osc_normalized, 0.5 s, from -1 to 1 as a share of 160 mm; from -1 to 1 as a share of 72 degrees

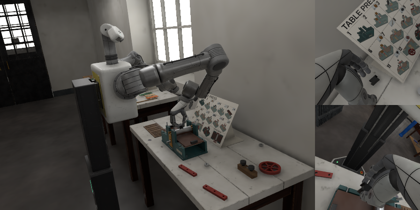R 393 -41 210, 11 -3 -99, -97 21 -11, 16, tips 16 34 134, 24 67 135, 7 66 135, -11 66 131. L 662 394 149, 0 0 -100, -90 43 0, 54, tips 13 -16 134, 25 -86 135, 6 -86 135, -11 -87 132. Base. Camera -210 -1280 794, 34 89 -31, 92 -39 -11

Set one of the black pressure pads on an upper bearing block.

[-0.138, 0.582, -0.056, -0.002, -0.017, 0.159, 0.97, -0.006, -0.001, 0.000, 0.000, 0.000, 0.000, 0.000, 0.000, 0.000, 0.000, 0.000, 0.000, 0.442, -0.001, -0.424, -0.005, 0.008, 0.116, -0.04, 0.000, 0.000, 0.000, 0.000, 0.000, 0.000, 0.000, 0.000, 0.000, 0.000, 0.000, 0.000, 0.000, 0.000, 0.000]
